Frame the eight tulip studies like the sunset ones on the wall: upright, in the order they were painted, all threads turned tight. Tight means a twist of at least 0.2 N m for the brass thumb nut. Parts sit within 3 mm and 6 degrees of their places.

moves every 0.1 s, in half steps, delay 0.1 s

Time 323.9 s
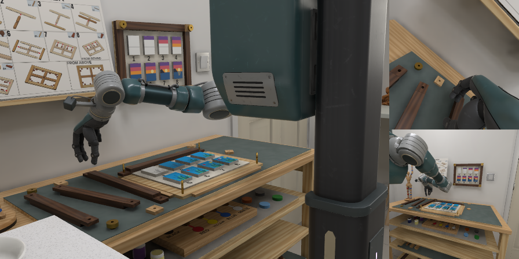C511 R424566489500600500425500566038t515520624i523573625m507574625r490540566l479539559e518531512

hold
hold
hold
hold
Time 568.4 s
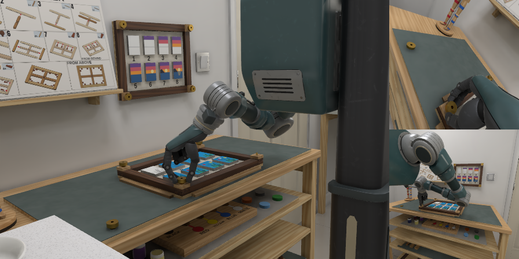C511 R491574466499600499403500524017t515530624i524563625m506563625r490543556l478542551e561551526

hold
hold
R500500497502486499500t503512497i498492498m500494498
R500500497502468499500t501504499i499497499m500498499
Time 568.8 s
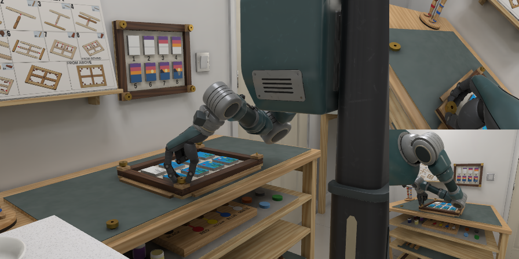C511 R491574466499600500407499537017t516530624i524563625m506562625r490543556l478542551e558553523

R500500497502440499500t499500500i500501500m500501500
R500500497500416500500t499499500m500502500
R500500497499406498500t499498500i500501500m500502500e530422575
R500500497499404498500t499498500i500502500m500502500
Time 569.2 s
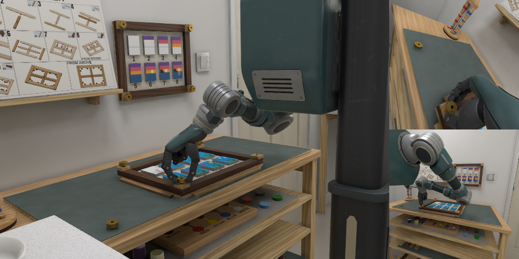C511 R491574466500600501400500498021t516528624i524565626m506564625r490543556l478542551e563545532

R500500497500402500500t500497500i500502500m500502500
R499498498498402501500t500499500m500502500
R499498498497402500500
R499498498499402498500i500501500r500499501l500500501
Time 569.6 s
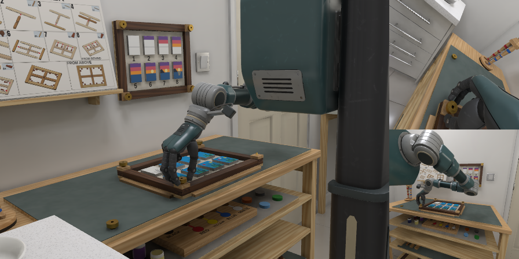C511 R492574466500600501425500434026t516526624i524567626m506567625r490543556l478542551e563528543

R499500498500402500500t500499500m500501500r500498504l501498503
R498500497500402500500l501498505
R499500496499402498500r500499506l500499503
R499498496499402498500
